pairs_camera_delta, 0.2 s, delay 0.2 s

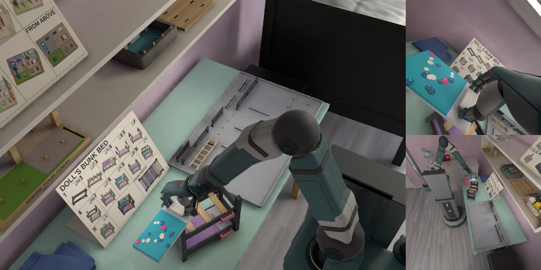R -83 225 1441, -1 68 73, -85 -39 35, 50, tips 15 9 125, 21 73 125, 5 73 125. Base. Camera 1508, -1 -66 -75

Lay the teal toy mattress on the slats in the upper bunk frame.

position x=-1 y=+1 z=-1 rotation rx=-0.3 ry=-0.2 rz=+0.0 grip=-15 thumb thumb_x=+3 thumb_y=+38 thumb_z=-9 index index_x=-1 index_y=-25 index_z=-7 middle middle_x=-1 middle_y=-14 middle_z=-4 | base forward=-12 left=+0 turn_left=-4.2
